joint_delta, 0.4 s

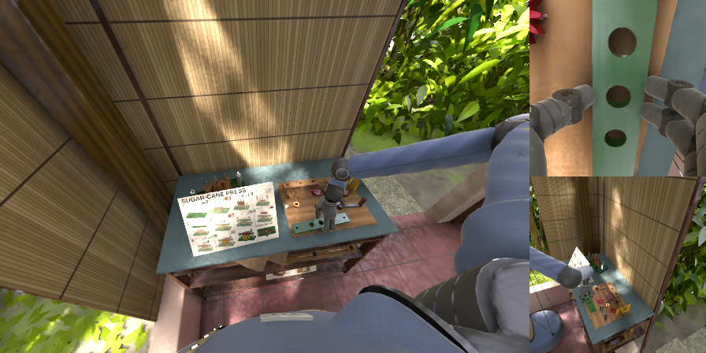R joints 88 63 -125 119 -58 -18 -40, 532 -416 37, 0 -1 -100, -100 0 0, 48, tips 0 -35 176, 15 35 178, -15 35 178. Torso joints 873. Base. Head -13 46. Camera 135 -27 870, 68 -15 -72, -22 -98 0

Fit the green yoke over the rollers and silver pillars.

R565514517536434540534485t500520494i500484496m500484496 B500500500 E501500
